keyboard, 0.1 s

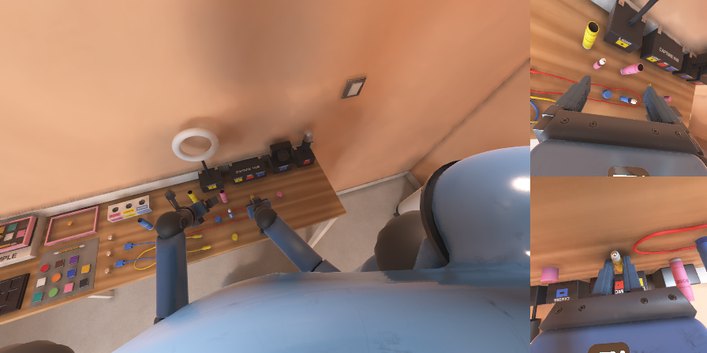R -47 838 390, -24 74 62, -93 0 -36, 19. L -233 717 317, 11 79 60, 87 -37 34, 94. Base. Camera 1656, 0 85 53, 100 0 0

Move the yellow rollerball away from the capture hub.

R> r1 x3
